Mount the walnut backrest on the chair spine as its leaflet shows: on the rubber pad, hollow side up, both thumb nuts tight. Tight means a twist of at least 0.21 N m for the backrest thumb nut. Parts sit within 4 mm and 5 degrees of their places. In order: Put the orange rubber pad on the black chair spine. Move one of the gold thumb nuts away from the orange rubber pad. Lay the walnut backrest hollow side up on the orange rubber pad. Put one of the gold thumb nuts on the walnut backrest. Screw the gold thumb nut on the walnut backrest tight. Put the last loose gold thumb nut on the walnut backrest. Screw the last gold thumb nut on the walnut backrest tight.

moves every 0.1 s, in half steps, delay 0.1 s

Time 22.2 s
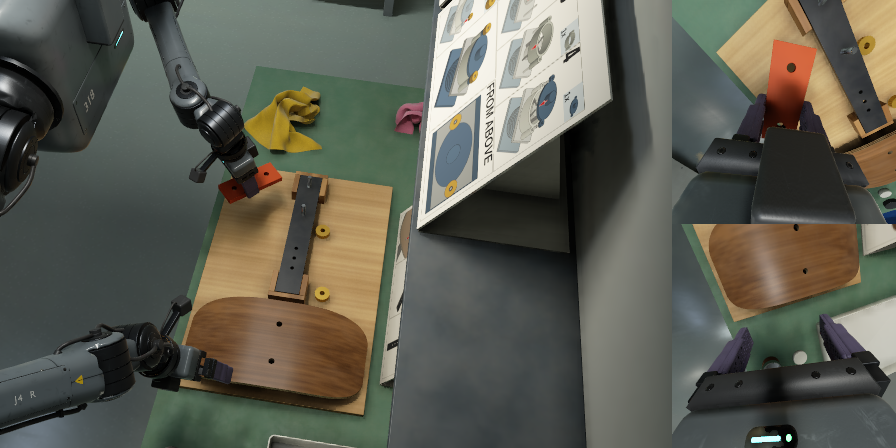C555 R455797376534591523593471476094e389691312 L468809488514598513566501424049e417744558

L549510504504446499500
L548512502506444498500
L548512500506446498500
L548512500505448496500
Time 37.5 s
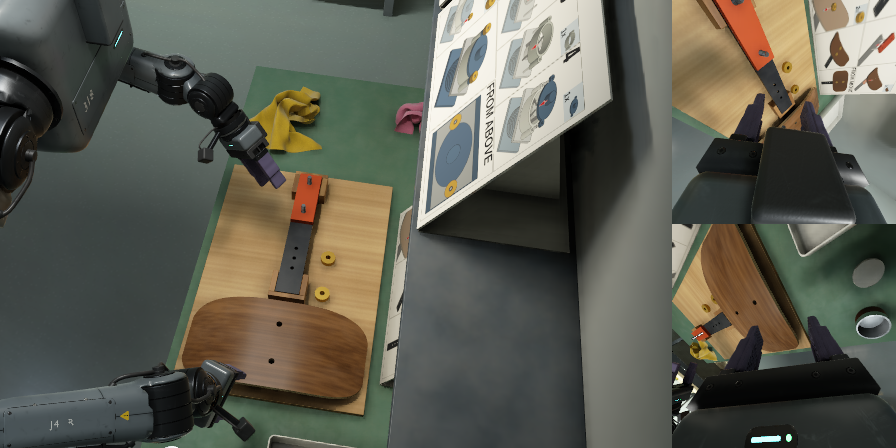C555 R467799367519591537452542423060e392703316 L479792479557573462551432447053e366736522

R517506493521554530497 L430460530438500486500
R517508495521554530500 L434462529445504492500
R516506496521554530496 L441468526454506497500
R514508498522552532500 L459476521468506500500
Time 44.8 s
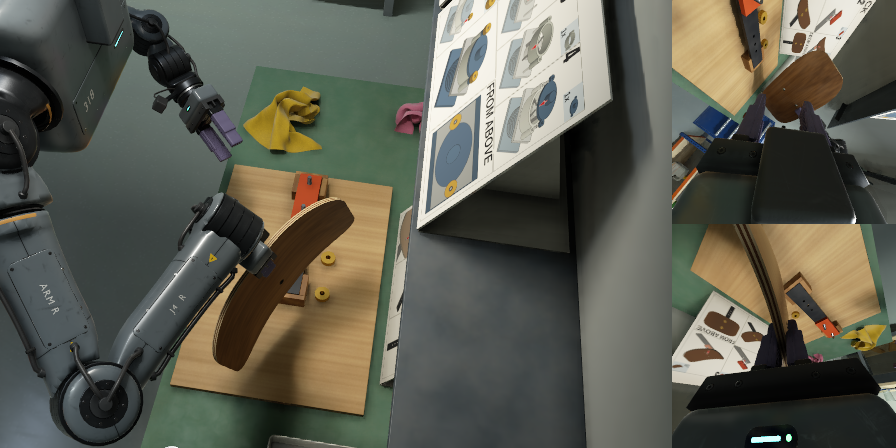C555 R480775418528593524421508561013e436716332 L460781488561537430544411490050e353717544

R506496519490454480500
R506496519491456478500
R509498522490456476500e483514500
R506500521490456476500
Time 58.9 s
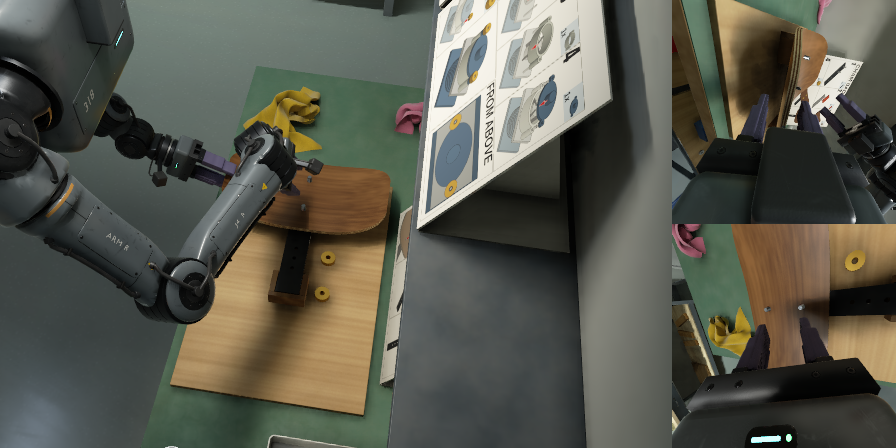C555 R491797480529590533493537407043e449739382 L454814499591538486538408494043e350721512

R496494441 L478468498e478466537
R499500481498502501500 L494488500e498494570
Le510508578
R501500502 Le515512576
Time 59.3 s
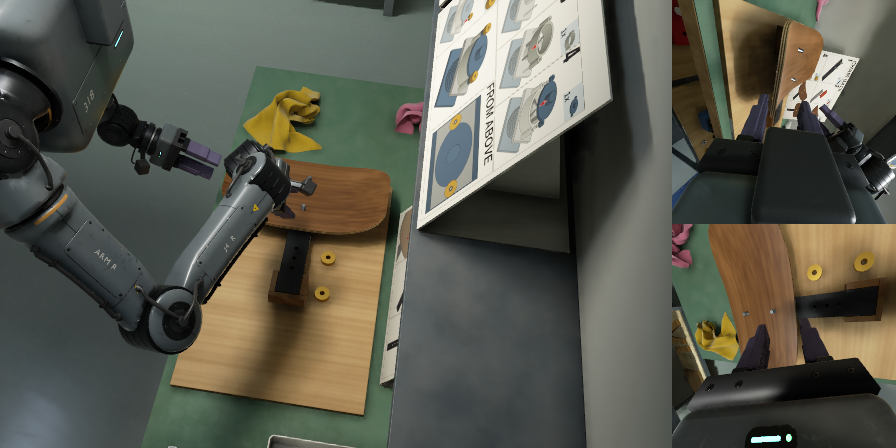C555 R490796467531590529492533406043e446739372 L448807499590540485540408495043e345713520

Le521514574
Le526514571
Le534516568
Le539520564
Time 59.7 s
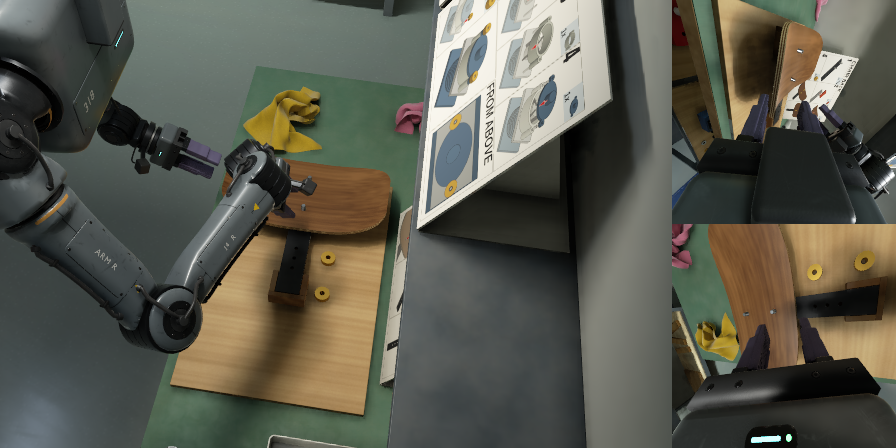C555 R490796467531591529491533406043e446739373 L448807499590540485540408495043e350716536

Le542522561
Le546524555
Le551524551
Le554524547
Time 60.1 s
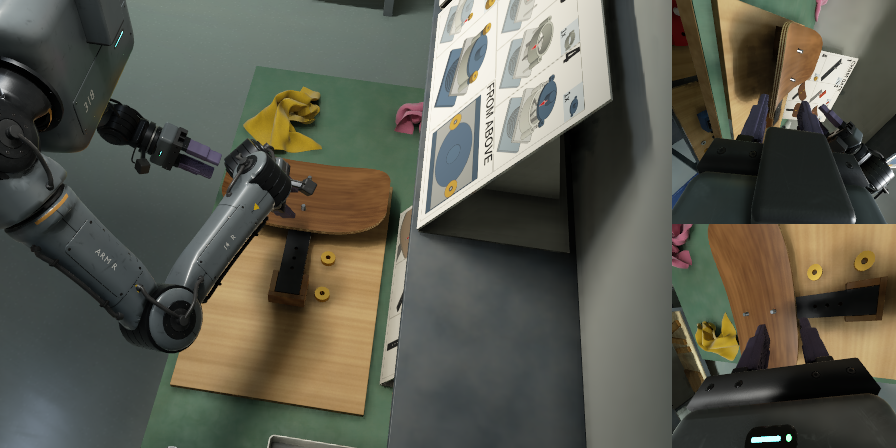C555 R490796467531591529491533406043e446739373 L448807499590540485540408495043e362721553

Le556526542
Le558526537
R497498475497502499500 L508488493496502506500e560516543
R492496432495504498500 L520464481491504516500e549494553
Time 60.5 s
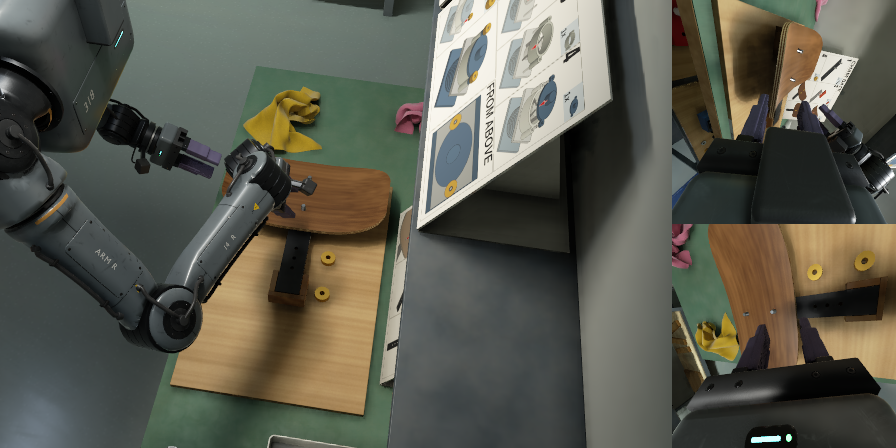C555 R490796467531591529491533406043e446739371 L448807499590541484540409495043e374726562

R490496400492504497500 L538454465487508527500e544484556
R488496390490506497500 L556462452484512535500
R487496393490506497500 L573474447486514540500
R488498395490506497500 L583486443489514541500
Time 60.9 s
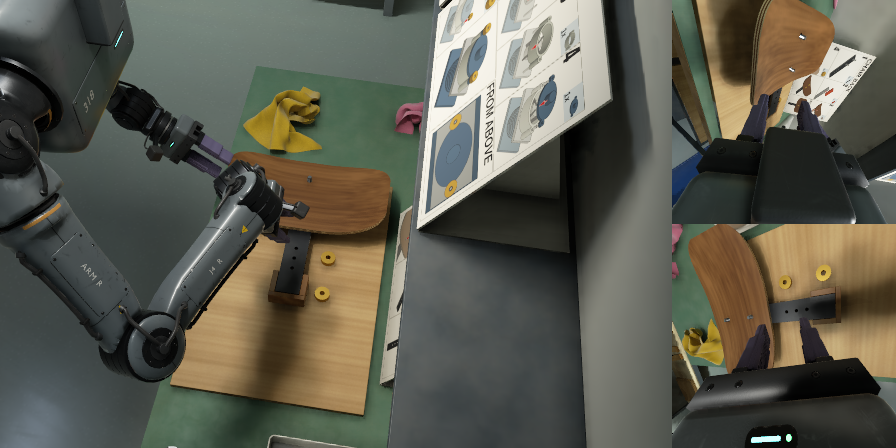C555 R488795449534591523489528405043e441737359 L456799492580554475556417500043e382724571

R488500395490506497500 L582496441493514542500
R489500399492506497500 L579504445497512542500e601538500
R489498409492506497500 L571508452502510538505e618532498
R492500426492504497500 L559510464506508532500e606528490
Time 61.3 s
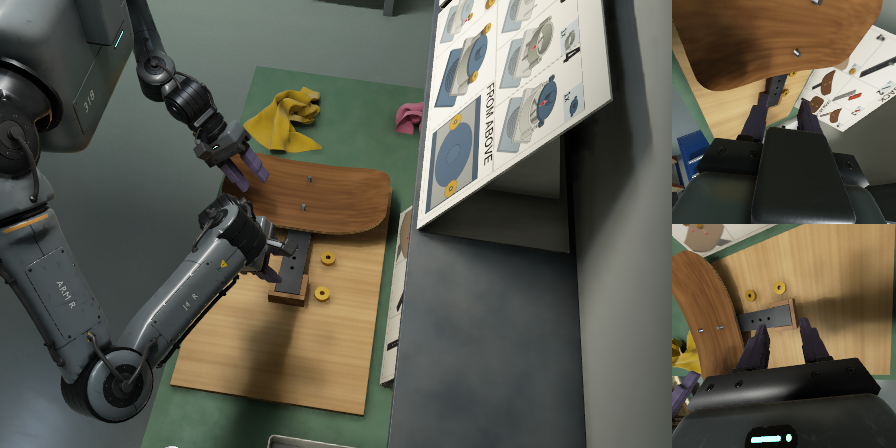C555 R485794423538592514484521404043e430728339 L476798478554576465581441497043e407733572

R493502440495504498500 L547512472509506527500e577532471
R492502443496504500500 L542512475508504525500e545548445
R492500443495502498500 L545514471508504525497e520566406
R494500447495502498500 L549520472512504525500e510578364
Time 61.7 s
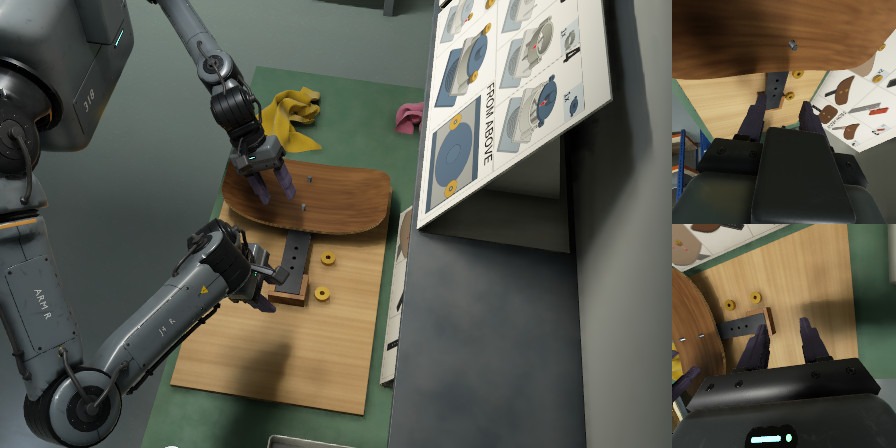C555 R483794411539592509482518403043e426723332 L485800472539586467589456491048e418739566

R492500449496504500500 L548522470514502524500e512574331
R495500457497504499500 L551528466518500527507e526560306
R497500465497502499500 L558538462523500530500e548536298
R498500475497500499500 L557544455525500531500e569508334
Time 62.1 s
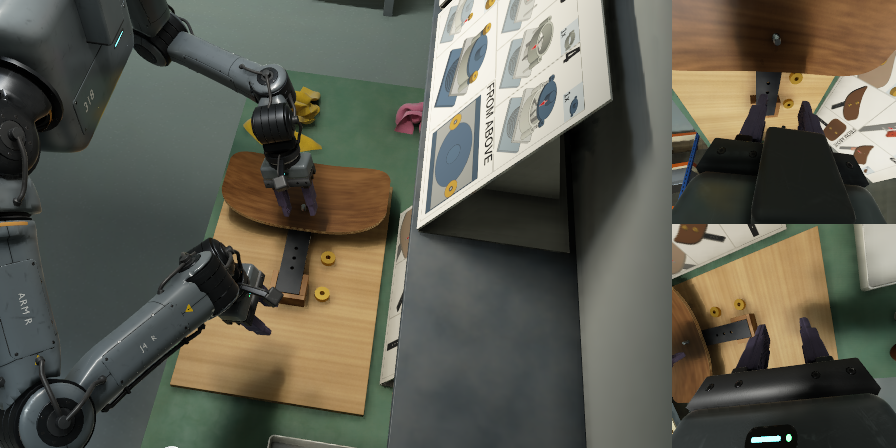C555 R482794400540591506480515403043e420717326 L497804467522595477596474486045e422754533

L550548458526498528500e581488396
L540544471526496522500e577482445
L526536485519498514500e554486474
L511522491510498509500e530492488
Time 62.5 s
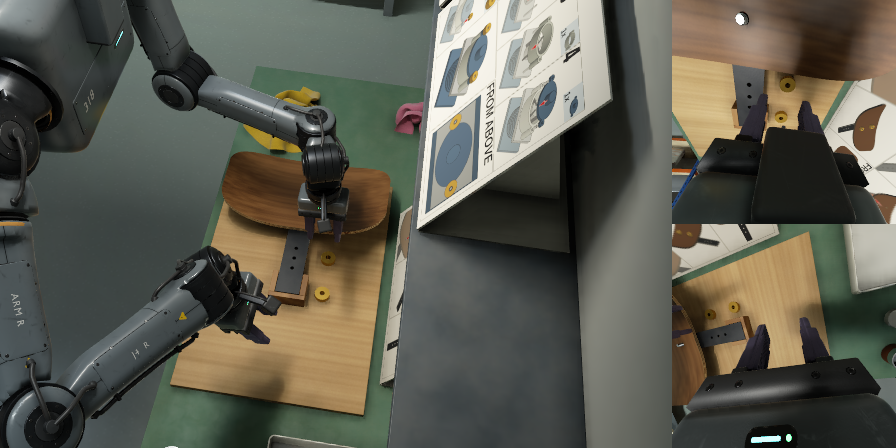C555 R482794397541591505480514403043e419715324 L509814459503600496599496485045e438753508

L502510495e509496496
hold
hold
hold
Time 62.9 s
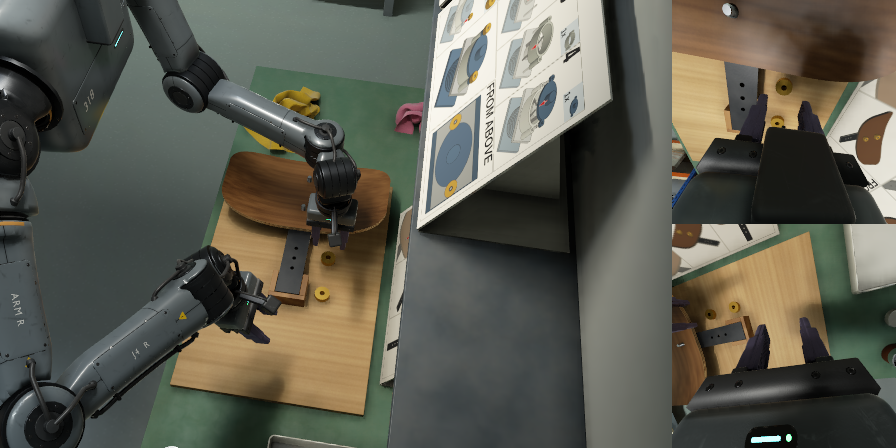C555 R482794397541591505480514403043e419715324 L510816458499600500599501485045e442752506

hold
hold
L499502498
hold
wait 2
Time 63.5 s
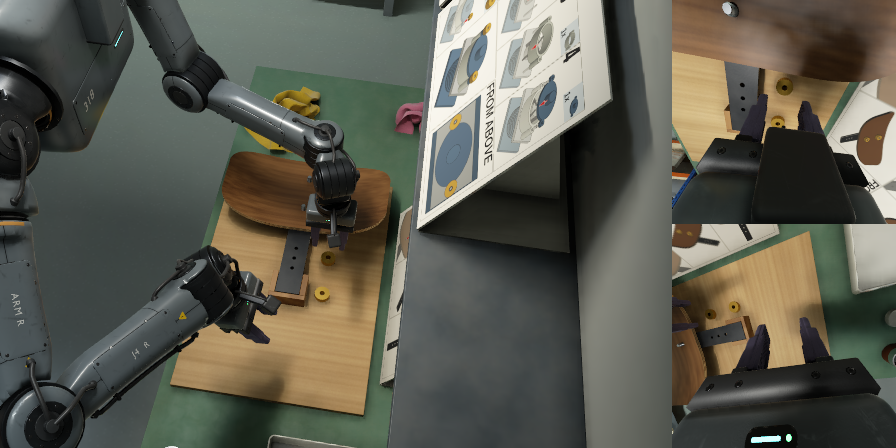C555 R482794397541591505480514403043e419715324 L510817457499600500599501485045e442752506

L500506500
L500514500
L501524502e501502513
L501534502e500502515
L498546501499500498500e507500517
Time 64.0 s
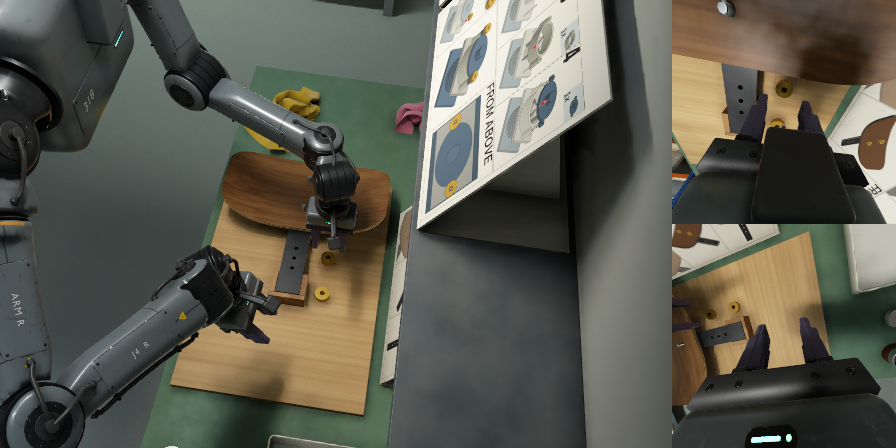C555 R482794397541591505480514403043e419715324 L510820458499600500599501485045e442752508

L501550502e513498516
L503546501
L500536500
L500524500
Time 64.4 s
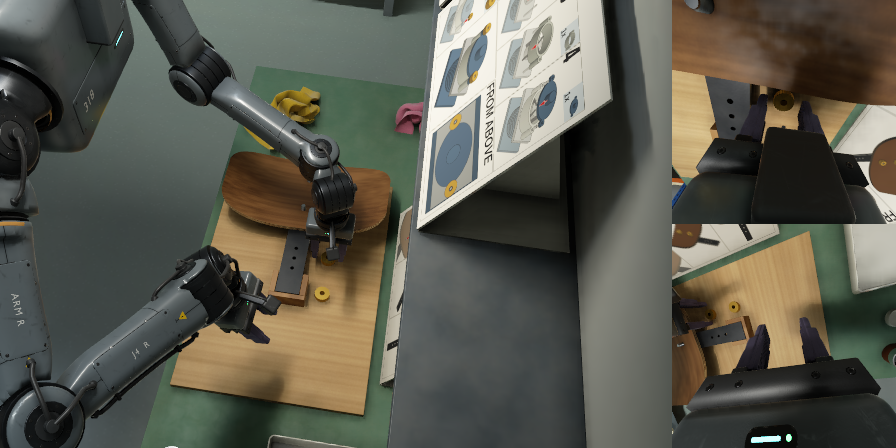C555 R482794397541591505480514403043e419715324 L510830458500600500599500485045e445751511

L500512500
hold
hold
L500500500500500500460
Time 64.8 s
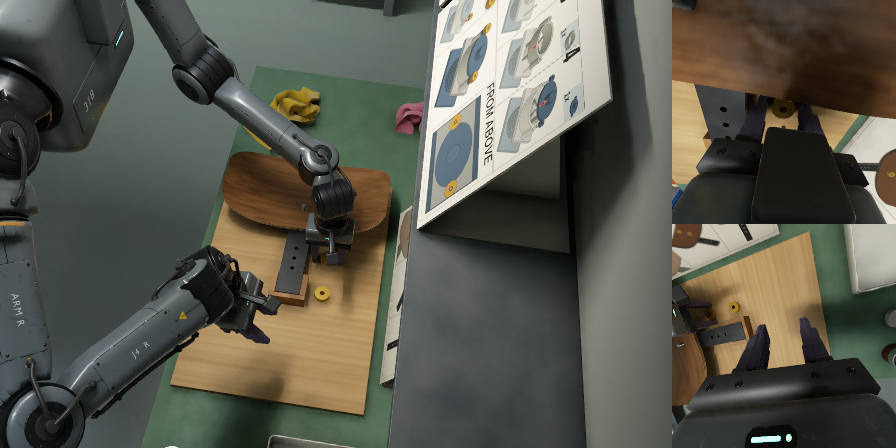C555 R482794397541591505480514403043e419715324 L510834458500600500599500485045e446751511

L500500500502500499460
L500500500502500499460
L500500500500500500500
L500500500498500501462
hold
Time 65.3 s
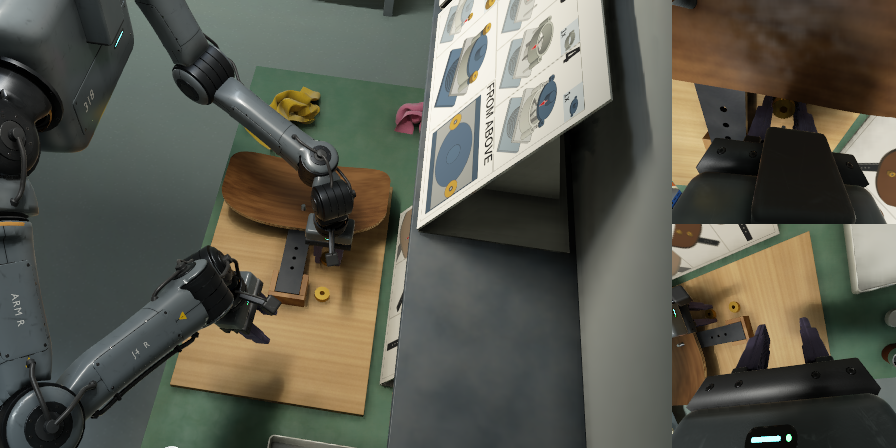C555 R482794397541591505480514403043e419715324 L510834458500600500599500485031e446751511

hold
hold
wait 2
L499490498
L499480496
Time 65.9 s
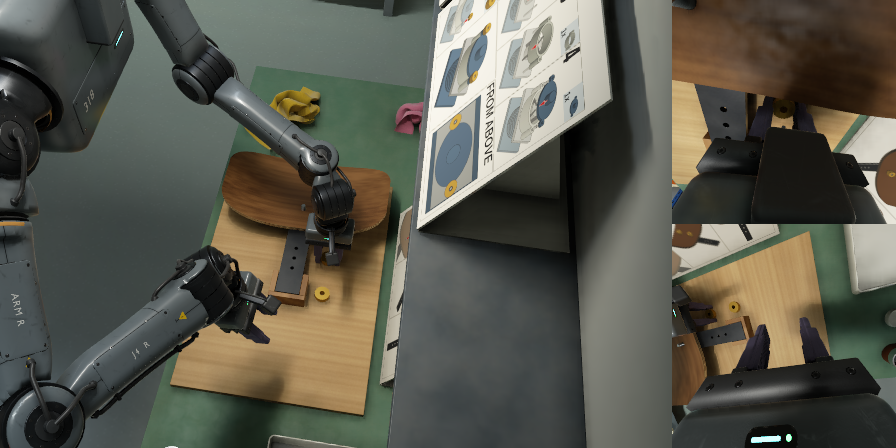C555 R482794397541591505480514403043e419715324 L510833458500600500599500485031e446751511

L496464495500498500500e475506491
L495448498502496499500e467508487
L488436503502494499500e463510489
L486432512500490500500
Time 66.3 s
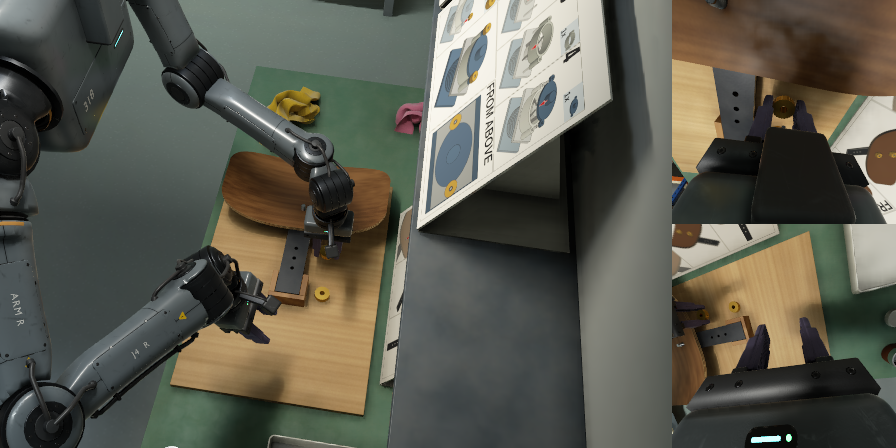C555 R482794397541591505480514403043e419715324 L509824457500600500599500487031e441752510

L481438529501484502500
L477448544501482502500
L472466559500480500500
L470482570502480499500
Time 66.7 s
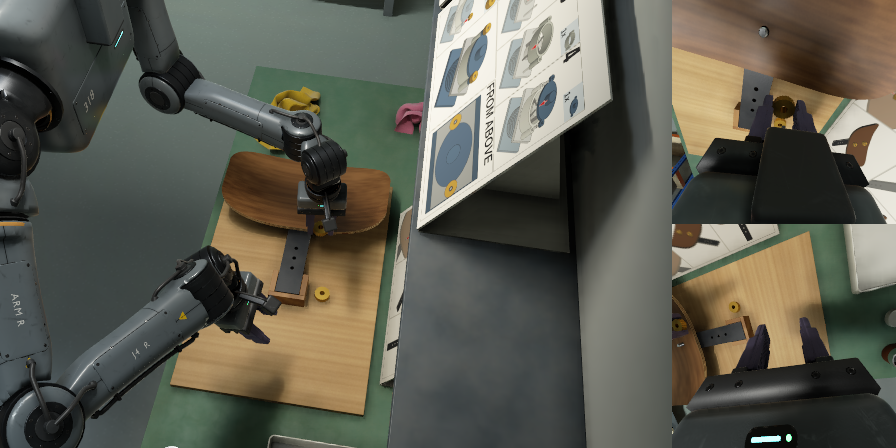C555 R482794397541591505480514403043e419715324 L505811464500600500600500499031e430754508

L470500575503480501500
L473512573501480502500
L476518564500484500500
L480518553500488500500
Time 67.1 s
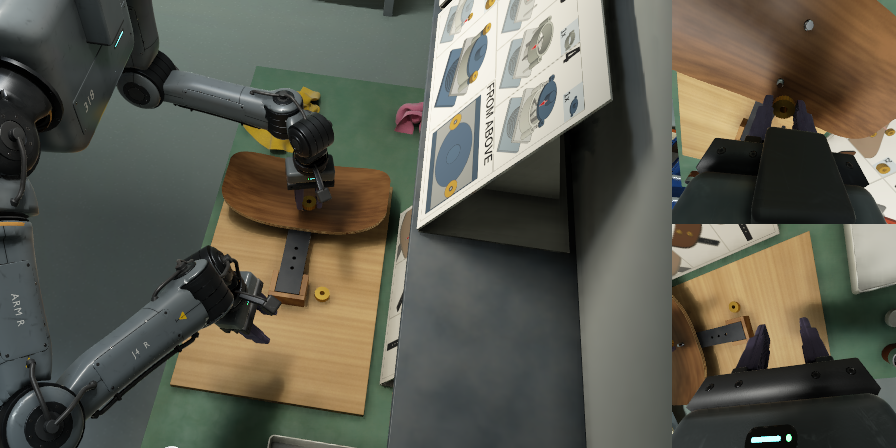C555 R482794397541591505480514403043e419715324 L498812480500600500599500514031e418755512

L484516536500490500500
L491510521
L496504510502498499500
hold
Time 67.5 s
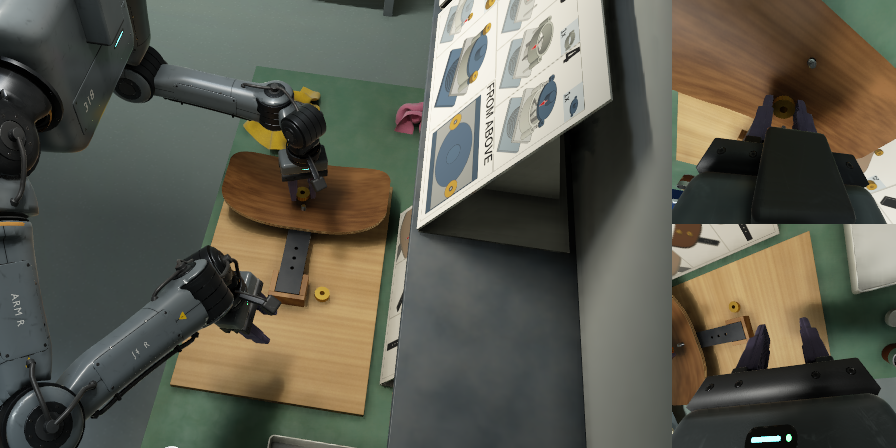C555 R482794397541591505480514403043e419715324 L495815487500600500598500520031e412755515

hold
hold
L501500497
L502500495
L501500491
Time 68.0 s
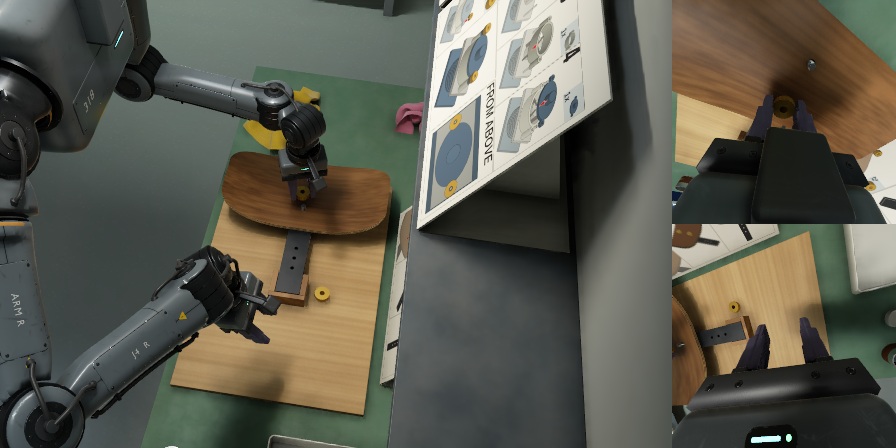C555 R482794397541591505480514403043e419715324 L496815487500600501598500520031e412755516

L502500488
L502502488
L502500488
L500502489
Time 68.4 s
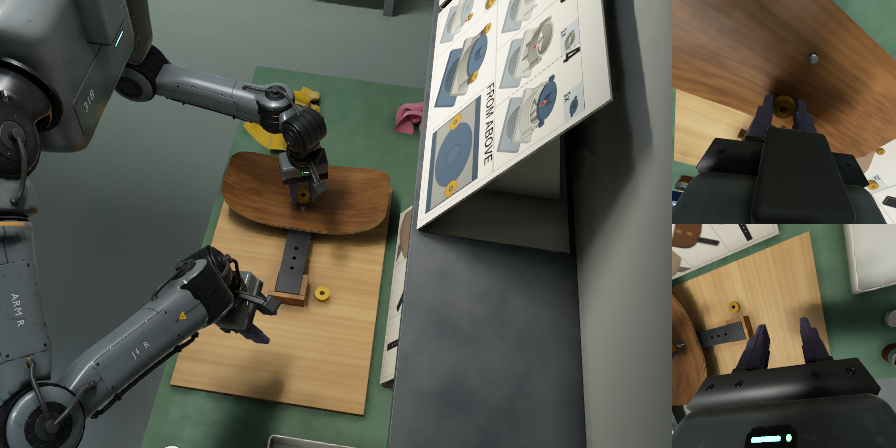C555 R482794397541591505480514403043e419715324 L496815485500600501598500520031e413755516

L500504489
L501506491
L501506493
L501508497
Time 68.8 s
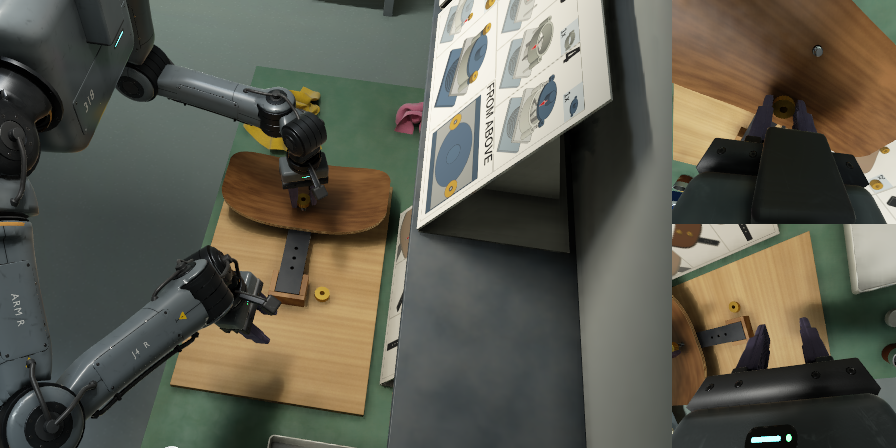C555 R482794397541591505480514403043e419715324 L496816483500600501598500520031e414755516

L502510499
L500512500
L500512500
L500510500
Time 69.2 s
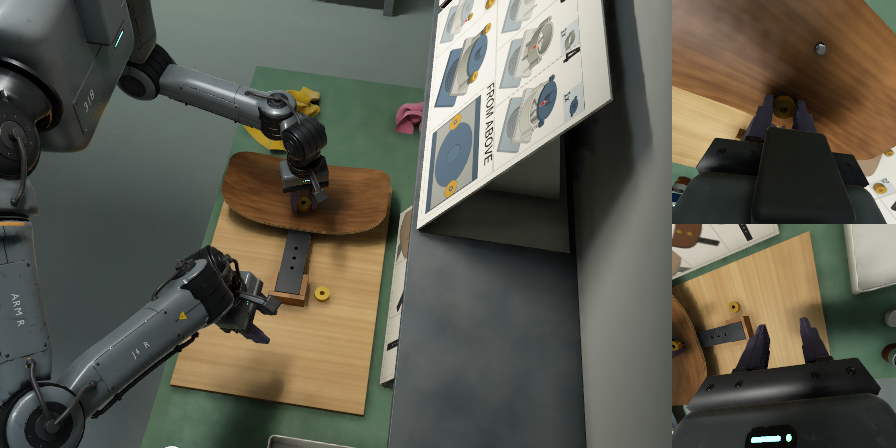C555 R482794397541591505480514403043e419715324 L496818482500600501598500520031e415755517

L500500500
hold
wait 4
L500500500498534501500
L500500500498572501500
